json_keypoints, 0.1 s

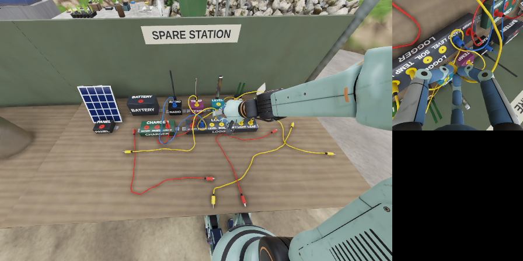R 461 85 136, 53 44 -72, 56 45 69, 8, tips 0 -18 146, 9 3 144, -8 3 144. Base. Head -3 54. Camera 58 206 581, 58 -3 -81, -5 -100 0
{"arm": {"points": [397.0, 32.2, 222.7, 453.1, 79.0, 126.4, 468.8, 91.5, 145.7], "thumb": [0.0, -17.8, 146.3], "index": [8.8, 2.6, 144.3], "middle": [-8.4, 2.9, 144.2]}, "base": [0.0, 0.0, 0.000], "head": [-0.050, 0.949]}

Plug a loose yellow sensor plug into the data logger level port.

{"arm": {"points": [408.4, 44.9, 193.0, 467.1, 94.3, 100.2, 478.2, 103.2, 114.2], "index": [-1.2, 1.6, 138.8], "middle": [2.3, 1.9, 138.4]}, "base": [-0.2, -0.2, 0.000], "head": [-0.052, 0.947]}
